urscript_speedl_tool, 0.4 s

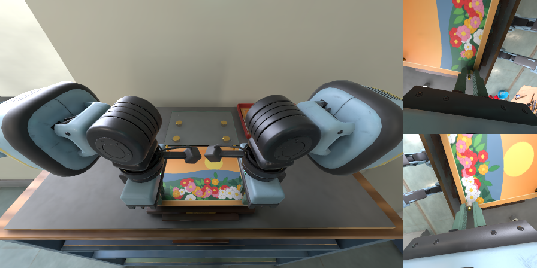R 105 338 145, 1 100 0, -1 0 100, 15. L -101 339 144, -2 100 1, -1 1 -100, 15. Base. Head 0 44. Camera 400, 0 69 72, 100 0 0

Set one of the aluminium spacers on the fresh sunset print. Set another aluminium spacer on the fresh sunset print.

speedl(in_tool([0.000, 0.000, 0.007, 0.00, 0.00, 0.00]), a=5) # right
rq_move(231) # right
speedl(in_tool([-0.001, 0.000, 0.006, 0.00, 0.00, 0.00]), a=5) # left
rq_move(231) # left
set_base([0.000, 0.000, 0.000])
set_head([0.00, 0.00])
